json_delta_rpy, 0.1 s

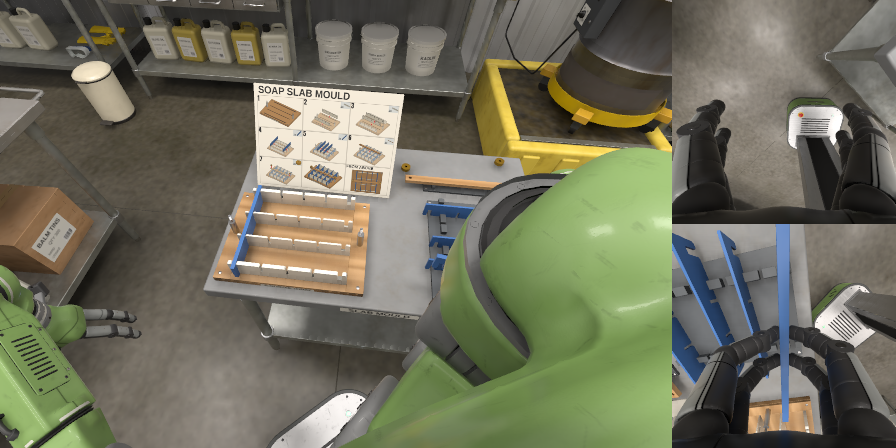R 155 -507 138, 0 -1 -100, -66 75 0, 3, tips 18 -9 145, 18 10 145, -18 10 145, -18 -9 145. L 477 268 128, 0 0 -100, 0 -100 0, 126, tips 18 74 147, 18 -74 147, -18 -74 147, -18 74 147. Base. Head -33 55. Camera 91 -39 766, 48 -31 -82, -55 -84 0

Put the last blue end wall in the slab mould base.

{"right": {"position": {"x": 19.1, "y": 0.7, "z": 2.3}, "rotation": {"roll": 0.0, "pitch": -0.1, "yaw": -4.1}, "grip": 0.00}}
